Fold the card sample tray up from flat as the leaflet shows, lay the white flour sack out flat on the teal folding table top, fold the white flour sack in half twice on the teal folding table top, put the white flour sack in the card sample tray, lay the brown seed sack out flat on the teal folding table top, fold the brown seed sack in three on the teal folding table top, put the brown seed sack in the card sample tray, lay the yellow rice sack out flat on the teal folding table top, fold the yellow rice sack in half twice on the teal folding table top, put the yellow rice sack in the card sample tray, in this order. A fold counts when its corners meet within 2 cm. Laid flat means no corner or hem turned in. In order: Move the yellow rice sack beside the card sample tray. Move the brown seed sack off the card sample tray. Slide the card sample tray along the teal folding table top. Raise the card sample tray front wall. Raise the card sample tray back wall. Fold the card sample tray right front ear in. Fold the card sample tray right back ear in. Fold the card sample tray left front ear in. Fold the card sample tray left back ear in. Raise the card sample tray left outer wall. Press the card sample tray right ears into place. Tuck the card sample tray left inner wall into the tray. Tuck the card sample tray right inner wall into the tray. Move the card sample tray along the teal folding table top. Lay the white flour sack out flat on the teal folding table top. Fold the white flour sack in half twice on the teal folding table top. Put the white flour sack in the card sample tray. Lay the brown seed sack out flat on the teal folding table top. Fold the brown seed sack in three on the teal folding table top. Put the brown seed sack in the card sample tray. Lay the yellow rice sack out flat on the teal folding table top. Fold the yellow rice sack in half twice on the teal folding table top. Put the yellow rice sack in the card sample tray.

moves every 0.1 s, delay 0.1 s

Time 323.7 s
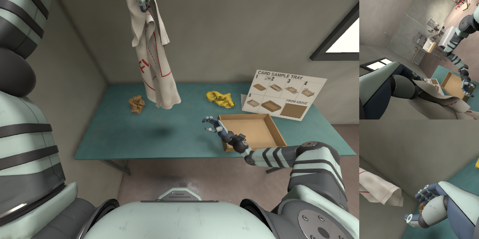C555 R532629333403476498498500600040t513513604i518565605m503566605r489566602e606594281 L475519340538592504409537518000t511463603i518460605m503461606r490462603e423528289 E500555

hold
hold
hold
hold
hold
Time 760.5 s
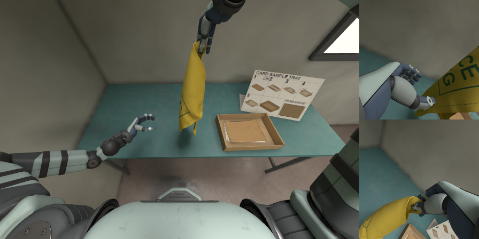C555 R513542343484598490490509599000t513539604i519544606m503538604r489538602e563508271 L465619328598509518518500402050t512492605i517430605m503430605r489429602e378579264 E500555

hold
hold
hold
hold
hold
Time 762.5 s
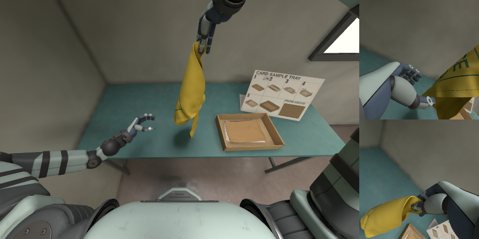C555 R513542343484598490490509599000t513539604i519544606m503538604r489538602e563508271 L465619328598509518518500402050t512492605i517430605m503430605r489429602e378579264 E500555

hold
hold
hold
hold
hold
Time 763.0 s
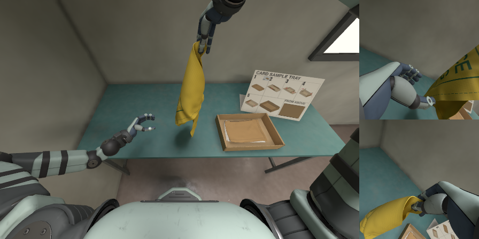C555 R513542343484598490490509599000t513539604i519544606m503538604r489538602e563508271 L465619328598509518518500402050t512492605i517430605m503430605r489429602e378579264 E500555

hold
hold
hold
hold
hold
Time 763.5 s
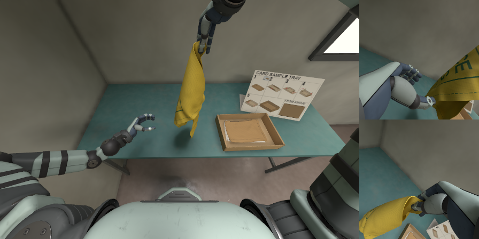C555 R513542343484598490490509599000t513539604i519544606m503538604r489538602e563508271 L465619328598509518518500402050t512492605i517430605m503430605r489429602e378579264 E500555

hold
hold
hold
hold
hold
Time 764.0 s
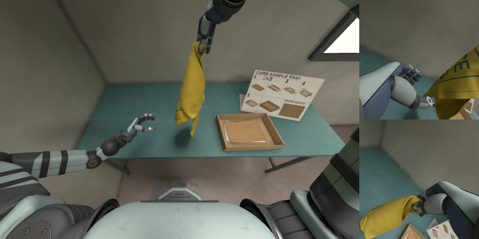C555 R513542343484598490490509599000t513539604i519544606m503538604r489538602e563508271 L465619328598509518518500402050t512492605i517430605m503430605r489429602e378579264 E500555

hold
hold
hold
hold
R502499499499502500500 Li500501500
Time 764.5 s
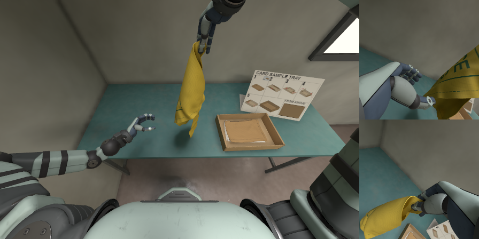C555 R513542343484598490490509599000t513539604i519544606m503538604r489538602e563508271 L465619328598509518518500402050t512492605i517430605m503430605r489429602e378579264 E500555

R504499500497510503500 Lt500496500i500505500m500504500r500504500
R506499501495519506500 Lt500495500i500506500m500505500r500505500
R508499501493524508500t507541470 Lt500495500m500505500r500505500
R508499501493525508500e486497498 Lt500496500i500504500m500505500r500505500
R509499501493525507500e484496494 Lt500496500i500503500m500504500r500504500
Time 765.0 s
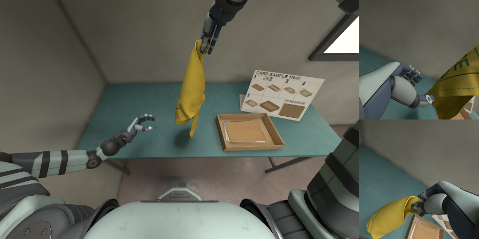C555 R515542344471595487517518597000t513539604i519544606m503538604r489538602e560508272 L465619328598509518519500402040t513487605i517435605m503435605r489434602e378579264 E500555

R508498500494525507500e484497496 Lt500499500i501500500m500501500r500503500
R507499500494525507500e485499500 Lt501489498i500505499m500503499
R508499501494525507500e485500501 Lt500499500i500501500m500501500
R509500501494525508500e487500499 Lt500496499i500502500m500502500
R508500500495525508500e489500499 Lt499503501i500499501m500500501
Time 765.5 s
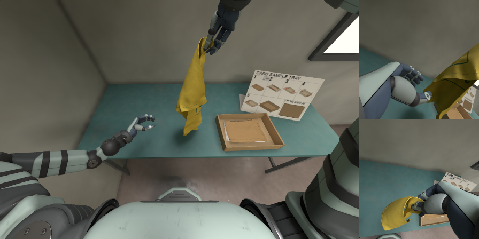C555 R518541346453588494555535576000t513540604i519544606m503538604r489538602e552506270 L465619328598509518519500402030t513481604i517439605m503439605r489438602e378579264 E500555

R507500499496525507500e491500500
R507499499497525507500e492500499
R507499499498526507500e492500499
R507500499498526507500e492501500
R506500499498526507500e491501500
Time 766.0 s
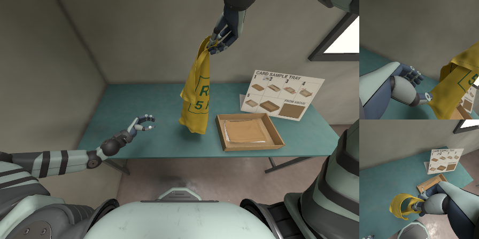C555 R520541347443581513578549540000t513540604i519544606m503538604r489538602e548505268 L465619328598509518518500402032t512483605i517439605m503439606r489438602e378579264 E500555

R506501499497526507500e490501500 L501498499
R505501499497526507500e489502502
R503500499498525507500e489502502 L501498499
R501500498497525507500e488502502 L501497498500498500500
R499500498497525507500 L501496498500496500500
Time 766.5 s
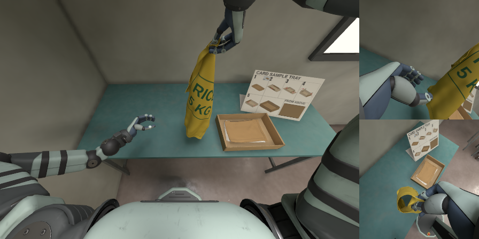C555 R522541348444574536579561498000t513540604i519544606m503538604r489538602e544506268 L465619328598509519519500402032t512483605i517439605m503439606r489438602e378579264 E500555

R497500498497524506500i494470482e485505503 L501496498500496500500
R495500498497523506500 L502496498500496500500
R494500497498523506500e485506504 L501496498500495500500
R494500497497523506500e486506505 L501495498500495500500
R494500497497524506500e485507506 L502495498500495500500
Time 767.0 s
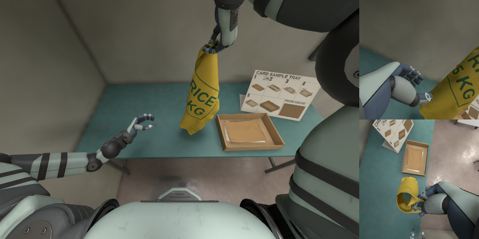C555 R519541348456571555562568461000t513540604i519544606m503538604r489538602e536507269 L465617328596509527527500404032t512483605i517439605m503439606r489438602e378579263 E500555

R493500498497524507500e487507506 L502495499500495500500
R493500498497523507500e489508506 L501495498500495500500
R494500498498522506500e490507506 L501495498500496500500
R497500498499513503500e494504504 L501497498500498500500
R500499498499505501500
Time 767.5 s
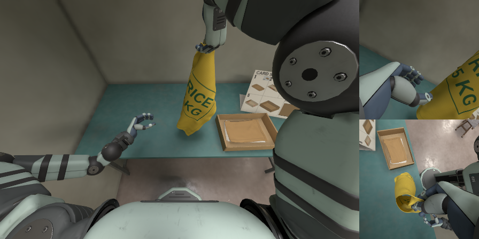C555 R516541348473570566532571437000t513540604i519544606m503538604r489538602e530511271 L465614328593509535535499406032t512483605i517439605m503439606r489438602e378580264 E500555

hold
R502500498 L502499499
hold
hold
hold
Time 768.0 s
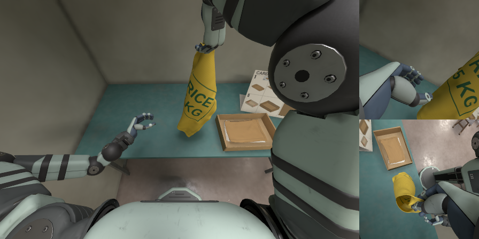C555 R515541348474571566531570436000t513540604i519544606m503538604r489538602e529511271 L465614328593509535535500406032t512483605i517439605m503439606r489438602e378580264 E500555

hold
hold
hold
hold
hold
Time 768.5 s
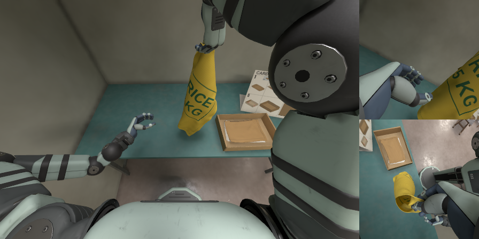C555 R515541348474571566531570436000t513540604i519543606m503538604r489538602e529511271 L465614328593509535535500406032t512483605i517439605m503439606r489438602e378580264 E500555

hold
hold
hold
hold
hold
